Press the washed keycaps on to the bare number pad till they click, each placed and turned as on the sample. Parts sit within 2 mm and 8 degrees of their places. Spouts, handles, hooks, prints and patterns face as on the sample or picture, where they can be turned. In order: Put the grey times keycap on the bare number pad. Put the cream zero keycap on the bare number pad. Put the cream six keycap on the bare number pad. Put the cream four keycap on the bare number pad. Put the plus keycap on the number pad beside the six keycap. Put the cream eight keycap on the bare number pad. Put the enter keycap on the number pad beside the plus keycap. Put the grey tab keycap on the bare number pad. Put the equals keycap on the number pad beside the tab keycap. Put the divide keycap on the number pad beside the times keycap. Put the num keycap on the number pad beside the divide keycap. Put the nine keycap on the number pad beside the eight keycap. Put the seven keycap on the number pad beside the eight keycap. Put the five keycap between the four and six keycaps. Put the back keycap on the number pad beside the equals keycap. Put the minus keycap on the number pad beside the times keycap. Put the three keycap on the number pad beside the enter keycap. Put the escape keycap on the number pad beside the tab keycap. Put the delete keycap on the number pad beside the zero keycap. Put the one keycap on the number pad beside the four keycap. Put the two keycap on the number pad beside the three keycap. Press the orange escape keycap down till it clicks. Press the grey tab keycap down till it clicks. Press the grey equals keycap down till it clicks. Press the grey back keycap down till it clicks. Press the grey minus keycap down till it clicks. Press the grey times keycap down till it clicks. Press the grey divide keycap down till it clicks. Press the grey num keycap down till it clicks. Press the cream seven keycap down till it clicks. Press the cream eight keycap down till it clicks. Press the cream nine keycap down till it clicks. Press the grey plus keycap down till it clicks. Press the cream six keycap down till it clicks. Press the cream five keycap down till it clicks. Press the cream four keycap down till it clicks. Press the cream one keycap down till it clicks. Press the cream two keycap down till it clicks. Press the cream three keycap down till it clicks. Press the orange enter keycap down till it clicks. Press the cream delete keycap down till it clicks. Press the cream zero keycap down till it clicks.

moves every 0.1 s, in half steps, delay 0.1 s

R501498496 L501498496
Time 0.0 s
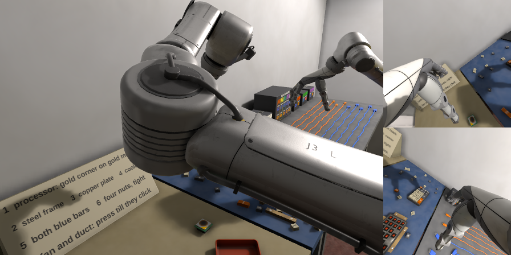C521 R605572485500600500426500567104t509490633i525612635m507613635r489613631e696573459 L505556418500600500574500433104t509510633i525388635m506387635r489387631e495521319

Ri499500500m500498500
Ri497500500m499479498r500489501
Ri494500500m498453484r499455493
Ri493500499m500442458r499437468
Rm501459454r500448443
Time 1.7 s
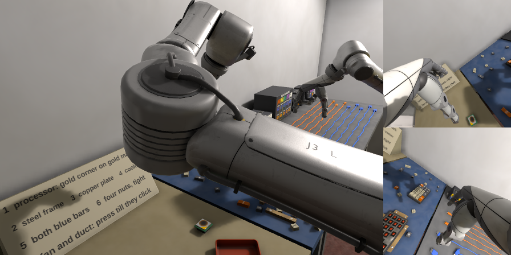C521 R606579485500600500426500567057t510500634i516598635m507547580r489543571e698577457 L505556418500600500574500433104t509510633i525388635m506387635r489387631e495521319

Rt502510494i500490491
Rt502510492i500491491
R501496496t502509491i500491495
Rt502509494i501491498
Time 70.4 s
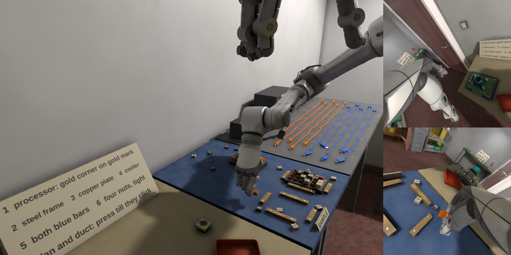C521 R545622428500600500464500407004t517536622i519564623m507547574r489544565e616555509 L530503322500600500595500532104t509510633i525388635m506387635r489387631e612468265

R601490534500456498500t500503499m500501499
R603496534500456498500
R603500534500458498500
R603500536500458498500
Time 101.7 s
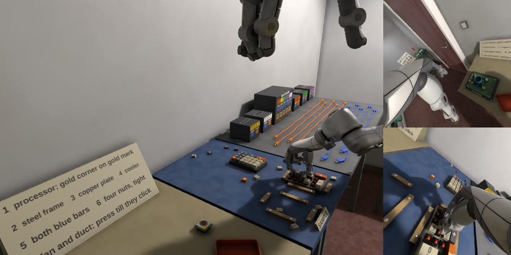C521 R589624455500600500425500566006t517535622i518566624m507548573r489545565e691583468 L531503322500600500595500532104t509510633i525388635m506387635r489387631e612468265

Rt499497500i499504500
Rm500499503r500499503
Rm500499504
R502494500r500499503
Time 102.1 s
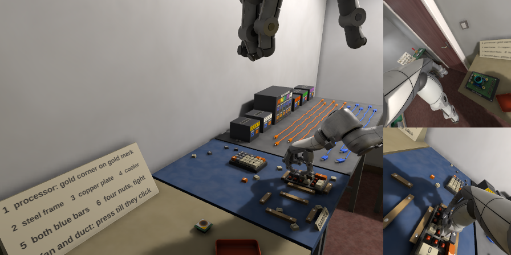C521 R589624455500600500425500566010t517532622i518570624m507547575r489545566e691583468 L531503322500600500595500532104t509510633i525388635m506387635r489387631e612468265

R502482500
R499478504498496500500m500500501r500500502
R490484512500488500500m500500502r500500502
R472490524500480500500m500500502r500499502e472490553
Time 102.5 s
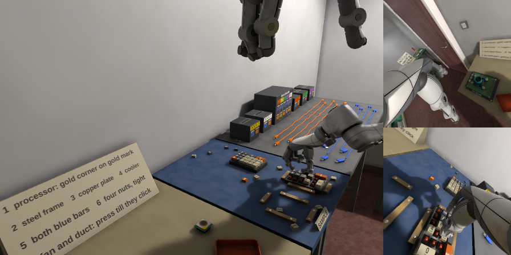C521 R589621455500600499424500565011t517532622i518570624m507547577r489544569e691583468 L531503322500600500595500532104t509510633i525388635m506387635r489387631e612468265

R451492541500474500500m500500502r500499502e456486574
R434494555500470500500m500500502e445478587
R422496565500468500500e437472591
R417496570498468502500e433464592
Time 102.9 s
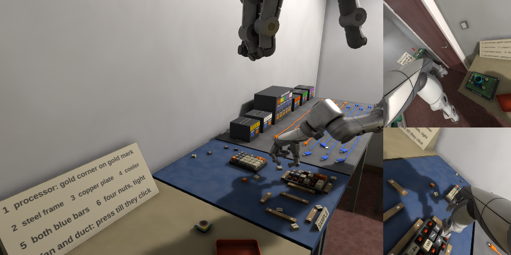C521 R578620464501600500413500549011t517532622i518571624m507546580r489543571e683580482 L531503322500600500595500532104t509510633i525388635m506387635r489387631e612468265

R415496573498468502500e431458590
R413496573500468502500e427452583
R413496571500468502500e426448575
R415496571500468502500
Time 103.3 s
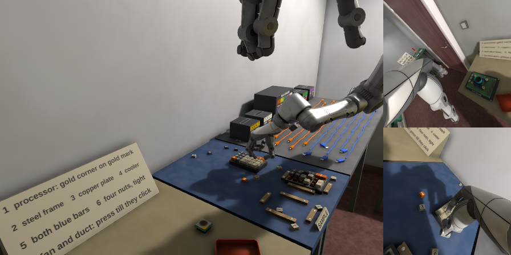C521 R560620479501600500404501528011t517532622i518571624m507546580r489543571e669571501 L530503322500600500595500532104t509510633i525388635m506387635r489387631e612468265

R415498571500468502500
R413496571500468502500
R415496573500468502500
R415498571498468502500
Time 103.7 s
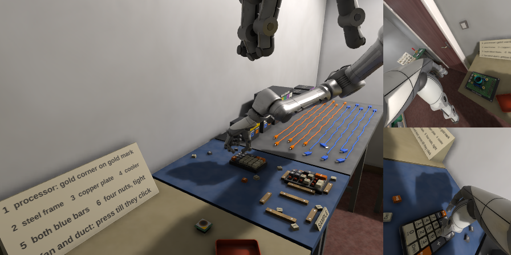C521 R541620493501600500400501504011t517532622i518571624m507546580r489543571e653559514 L530503322500600500595500532104t509510633i525388635m506387635r489387631e612468265

R415500571498468502500
R418498568500468502500
R427498562500470502500
R443498551500472502500
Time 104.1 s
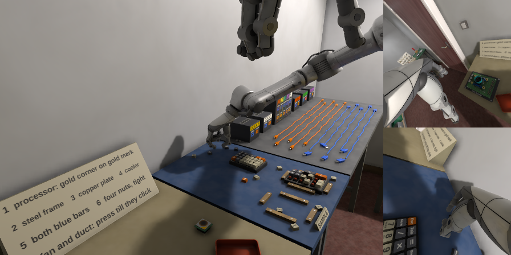C521 R523621508501600499402500481011t517532622i518571624m507546580r489543571e633543522 L530503322500600500595500532104t509510633i525388635m506387635r489387631e612468265

R461496537500478502500
R480496521500486502500
R493496508
R502498502502498500500
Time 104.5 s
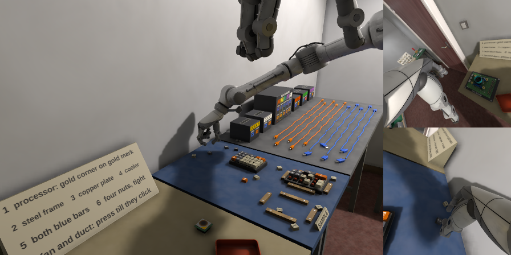C521 R515621515500600499405499468011t517532622i518571624m507546580r489543571e620535522 L530503322500600500595500532104t509510633i525388635m506387635r489387631e612468265

hold
R504498497
R504510497
R505530497
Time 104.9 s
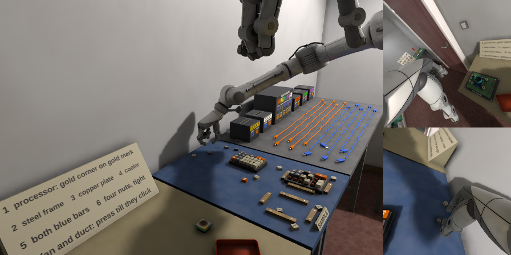C521 R515621515500600500405500467011t517532622i518571624m507546580r489543571e620535521 L530503322500600500595500532104t509510633i525388635m506387635r489387631e612468265

R505540497
R504540499
R504532499
R504520497
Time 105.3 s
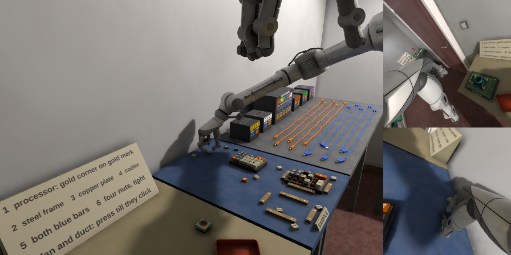C521 R516630515500600500405500468011t517532622i518571624m507546580r489543571e619540519 L530503322500600500595500532104t509510633i525388635m506387635r489387631e612468265

R504508497
R502502500
hold
Ri500499500
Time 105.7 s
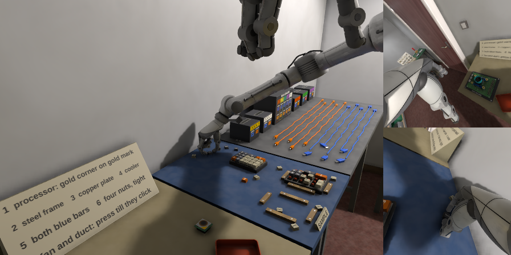C521 R516632514500600500405500468010t517532622i518570624m507546580r489543571e618543517 L531503322500600500595500532104t509510633i525388635m506387635r489387631e612468265

Rt501504500i501496500
Rt501505500i501494500
Rt501505500i501494500
Rt501505500i500494500
Rt500502499i500498499
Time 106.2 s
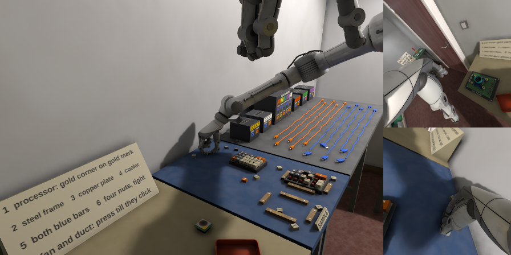C521 R516632514500600500405500468004t517536623i519566624m507546580r489543571e618543517 L530503322500600500595500532104t509510633i525388635m506387635r489387631e612468265

Rt500504498i500496497m500501498r500501498
R504492499m500500497r500500497
R504482499t500505499i501495498m500500496r500500497
R507468494502502500500m500500497r500500497
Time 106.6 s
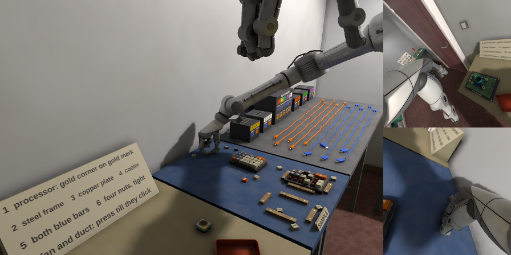C521 R516632514500600500405500468003t517537622i519565623m507547578r489544569e618542518 L530503322500600500595500532104t509510633i525388635m506387635r489387631e612468265

R516458487500510500500m500500497r500500497
R531454473500518500500
R550460455500526500500m500501498r500501498
R567470437500530500500
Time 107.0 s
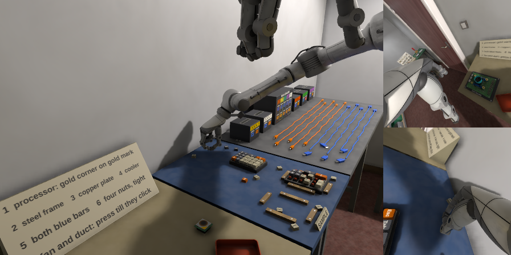C521 R519624512500600500403500474003t517537623i519565624m507547574r489543566e624538522 L530503322500600500595500532104t509510633i525388635m506387635r489387631e612468265

R579482428498532500500
R586488423498534500500
R588494422500534500500
R588498420500532500500
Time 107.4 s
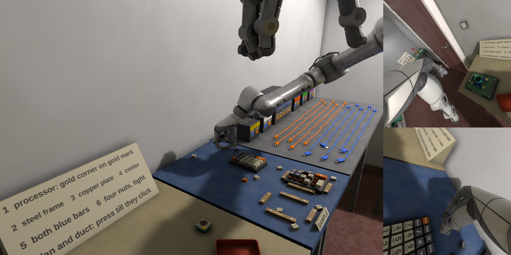C521 R534620499500600500400500496003t517537623i519565624m507548573r489545565e642548521 L531503322500600500595500532104t509510633i525388635m506387635r489387631e612468265

R588500422500532500500
R588502422500532500500
R588500420500532498500
R588500420500532498500
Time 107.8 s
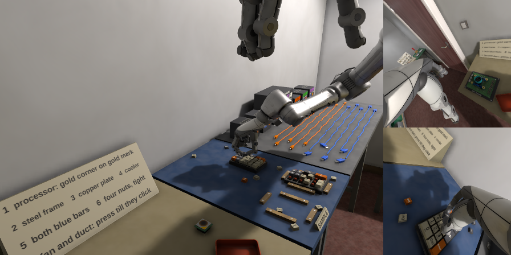C521 R551620483499600500402499519003t517537623i519565624m507548573r489545565e659563511 L530503322500600500595500532104t509510633i525388635m506387635r489387631e612468265

R588500420500532498500
R590504420500534498500
R589506418500534498500
R584508421502532498500
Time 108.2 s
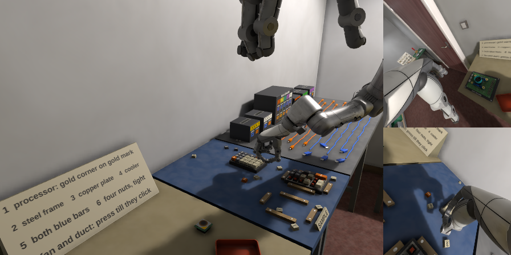C521 R569620468500600500409500542003t517537623i519565624m507548573r489545565e673575495 L530503322500600500595500532104t509510633i525388635m506387635r489387631e612468265

R576510431502532498500e543536411
R560510445500528498500e533528424
R543510460500522498500e522520440
R527508474500516498500e510516459
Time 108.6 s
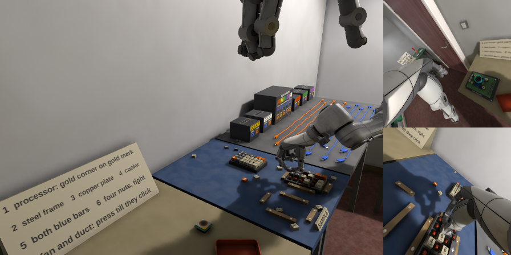C521 R584621454499600500421499561003t517537623i519565624m507548573r489545565e683582477 L531503322500600500595500532104t509510633i525388635m506387635r489387631e612468265

Re500508482
R504502497
hold
hold
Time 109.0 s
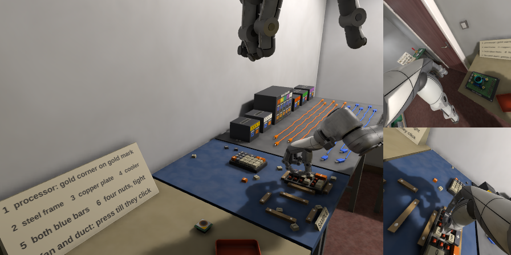C521 R587622451500600500425500566003t517537623i519565624m507548573r489545565e685584472 L531503322500600500595500532104t509510633i525388635m506387635r489387631e612468265

hold
R502506500
R502512500500502500500
R502516500
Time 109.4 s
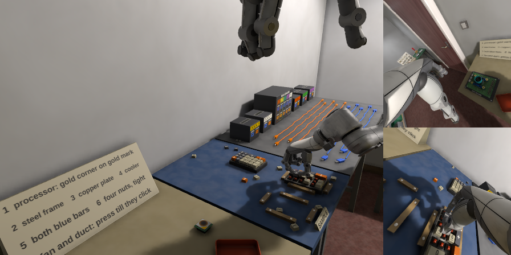C521 R587623451500600500425500566003t517537623i519565624m507548573r489545565e685584472 L531503322500600500595500532104t509510633i525388635m506387635r489387631e612468265

R502514500t500504499i500497499
R502508502t500501500i500499500
R502504502t500499500i500501500
hold
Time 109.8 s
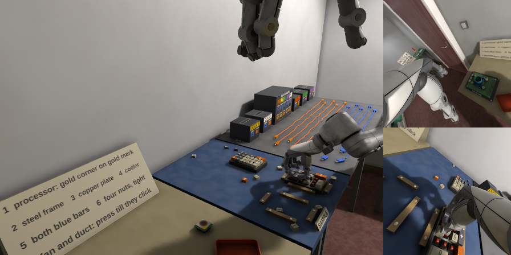C521 R587626451500600500426500567004t517537623i518565624m507548573r489545565e685584471 L531503322500600500595500532104t509510633i525388635m506387635r489387631e612468265

Rt500499500
Rt500498500i500501500
Rt500496500i500503500
Rt499495500i499504500
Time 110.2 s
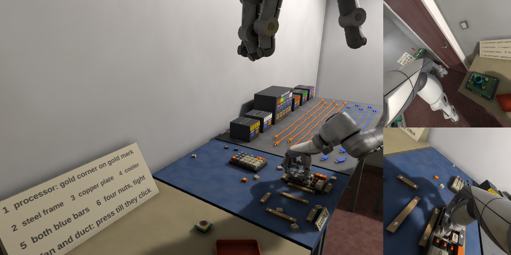C521 R587626451500600500426500567006t517535623i518567624m507548573r489545565e685584471 L531503322500600500595500532104t509510633i525388635m506387635r489387631e612468265

Rt499495500i500502500
Rt499495500
hold
hold
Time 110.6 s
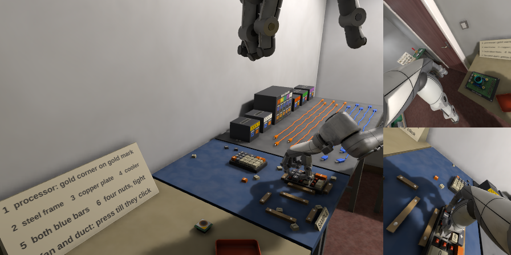C521 R587626451501600500426500567012t517531622i518570624m507548573r489545565e685584471 L531503322500600500595500532104t509510633i525388635m506387635r489387631e612468265

hold
Rt500498501
R502498500
R502490500500500502500
R500480500
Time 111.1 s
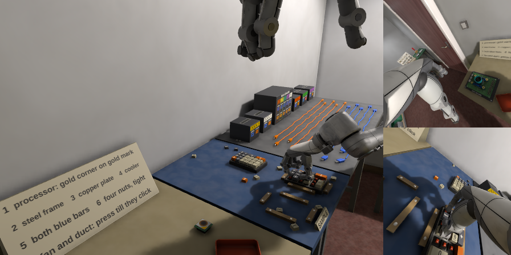C521 R587626451501600500426500567012t516530622i518570624m507548573r489545565e685584471 L531503322500600500595500532104t509510633i525388635m506387635r489387631e612468265

R493476506500506502500t500501500m500500502r500500502
R480478514500512500500m500499504r500499504
R461484527500518500500t500502500m500499505r500499505
R441488539500524500500m500500504r500499504e429526490
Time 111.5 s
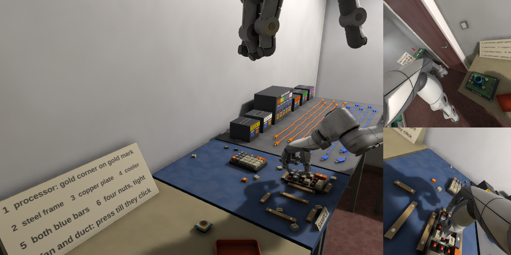C521 R585622452500600500429500570013t516530623i518570624m507548575r489544567e683586470 L531503322500600500595500532104t509510633i525388635m506387635r489387631e612468265

R423490551500526500500m500500503e409526494
R412492559500526500500e399522495
R408496560502526500500r500500501e397516495
R408496560502526502500e397510497
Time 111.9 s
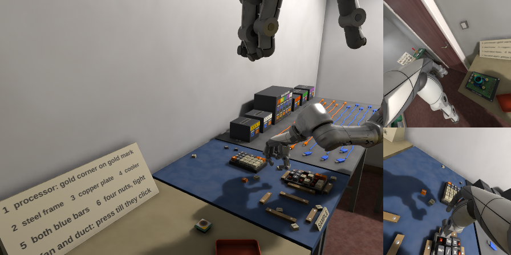C521 R569620462500600499442501581011t516531623i518570624m507547580r489543570e666590468 L530503322500600500595500532104t509510633i525388635m506387635r489387631e612468265

R410496560502526502500e397506497
R411496561502526502500e395500497
R409496562500526502500e396492499
R409496562500526502500e394486500
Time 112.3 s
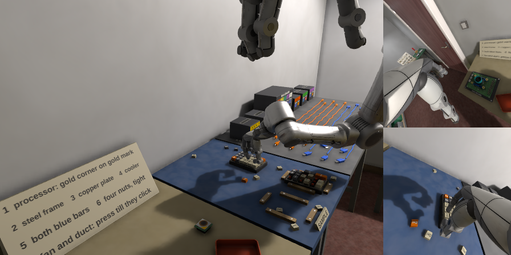C521 R550620475500600500458500591011t516531623i518570624m507547580r489543571e646592468 L530503322500600500595500532104t509510633i525388635m506387635r489387631e612468265

R409498562502526502500e394480500
R408498560502526502500
R408496560502526502500
R408496560502524502500
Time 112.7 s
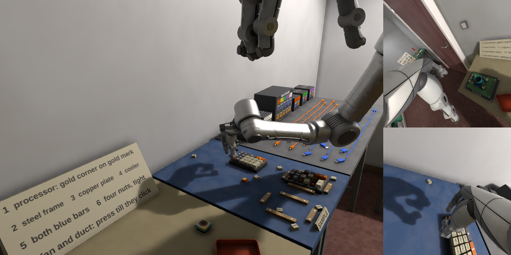C521 R531620487500600499476501597011t516531623i518570624m507547580r489543571e624588467 L530503322500600500595500532104t509510633i525388635m506387635r489387631e612468265

R409496562502524502500
R411498561502526502500
R417498554502526502500
R428498546502524502500
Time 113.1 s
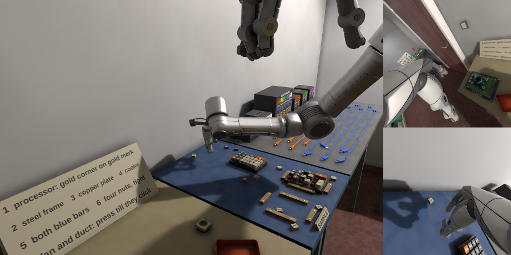C521 R511620500500600499494501600011t516531623i518570624m507547580r489543571e601578466 L530503322500600500595500532104t509510633i525388635m506387635r489387631e612468265

R450496535502520502500
R470496525502516502500
R488498513
hold
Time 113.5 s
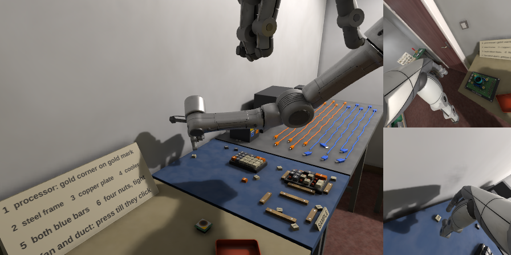C521 R500621507501600499509501600011t516531623i518570624m507547580r489543571e585567464 L530503322500600500595500532104t509510633i525388635m506387635r489387631e612468265

R502496500500500502500
hold
R502500500
R502520500
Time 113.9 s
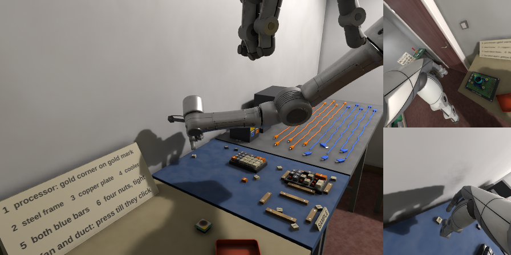C521 R499620508500600500510500599011t516531623i518570624m507547580r489543571e584566464 L531503322500600500595500532104t509510633i525388635m506387635r489387631e612468265

R502538500
R504542499
R504536499
R504526497
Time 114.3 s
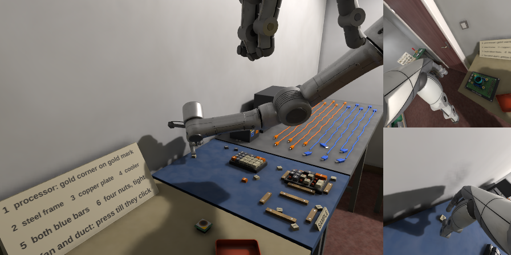C521 R499627508500600500510500600011t516531623i518570624m507547580r489543571e583565462 L530503322500600500595500532104t509510633i525388635m506387635r489387631e612468265

R504516497
hold
hold
hold
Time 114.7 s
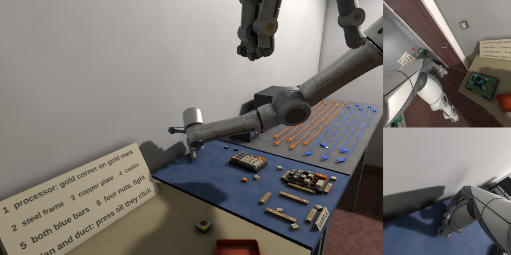C521 R499632508500600500510500599011t516531623i518570624m507547580r489543571e582565461 L530503322500600500595500532104t509510633i525388635m506387635r489387631e612468265

Rt501503500i500497500
Rt501506500i500494500
hold
Rt501506500i501494500
Rt500502499i500498499
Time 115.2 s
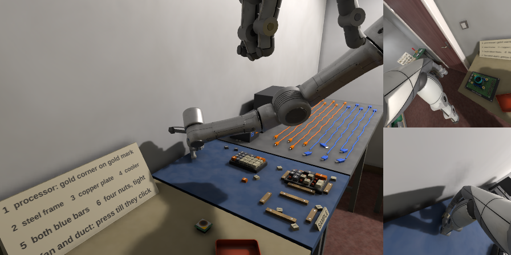C521 R499632508500600500510500600005t517535623i518566624m507547580r489543571e582565461 L530503322500600500595500532104t509510633i525388635m506387635r489387631e612468265

Rt500504498i500496497m500500498r500500498
R504496499m500500496r500500497
R504488499t501505498i501495498r500500497
R505476497m500500497r500500497
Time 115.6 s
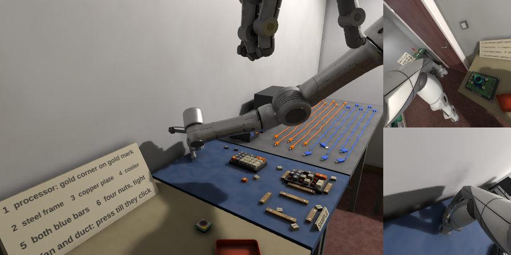C521 R499632508500600500510500600004t517536622i519564623m507547578r489543569e582565461 L530503322500600500595500532104t509510633i525388635m506387635r489387631e612468265

R513462493500496500500m500500497r500500497
R524454487500490500500e539528519
R544456477500482500500t500505499r500501498e564546523
R564466466500478500500e582556522
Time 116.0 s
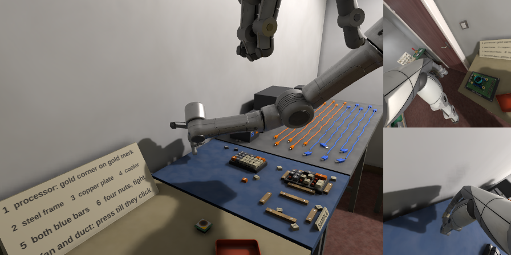C521 R500625507499600500507500600003t517536622i519564624m507547574r489543566e587569464 L530503322500600500595500532104t509510633i525388635m506387635r489387631e612468265

R583476456500476500500
R592484450500476500500
R597492447500476498500
R597498447500476498500
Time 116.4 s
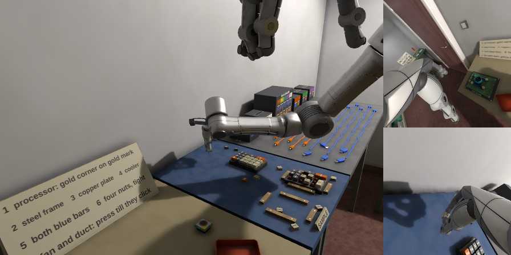C521 R516620499499600500490499600003t517536623i519564624m507547573r489544565e607581468 L531503322500600500595500532104t509510633i525388635m506387635r489387631e612468265

R597500447500476498500
R595500447500478498500e599526504
R595502447500476498500e597520506
R597502447500476498500e599516504
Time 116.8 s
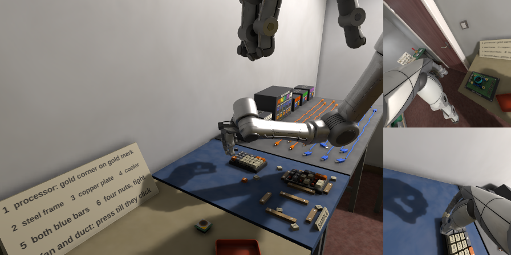C521 R535620489499600501474499597003t517536623i519564624m507547573r489544565e629589468 L530503322500600500595500532104t509510633i525388635m506387635r489387631e612468265

R597502447500476498500e600512500
R597500447498476498500e600506500
R595500447498476498500e598500500
R595500447500476500500e600494502
